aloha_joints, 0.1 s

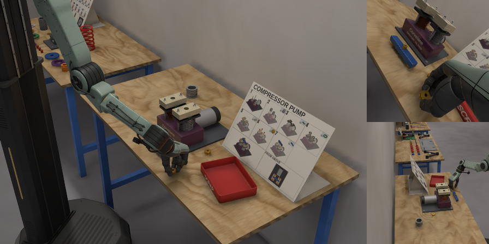R joints 20 21 55 38 -82 -103, 560 -44 26, 0 1 -100, 26 97 1, 18, tips 19 36 148, 31 75 150, 8 72 150, -13 51 67. Torso joints 829. Base. Camera 1029 -1315 1103, -27 80 -54, 95 31 -1
[0.347, 0.358, 0.959, 0.656, -1.428, -1.791, 0.16, 0.019, 0.036, 0.148, 0.031, 0.075, 0.150, 0.008, 0.072, 0.150, -0.013, 0.051, 0.067, 0.829, 0.000, 0.000, 0.000]

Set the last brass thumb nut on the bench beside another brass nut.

[0.345, 0.355, 0.953, 0.657, -1.412, -1.800, 0.16, 0.019, 0.035, 0.148, 0.030, 0.076, 0.150, 0.008, 0.073, 0.149, -0.013, 0.051, 0.067, 0.829, 0.000, 0.000, 0.000]
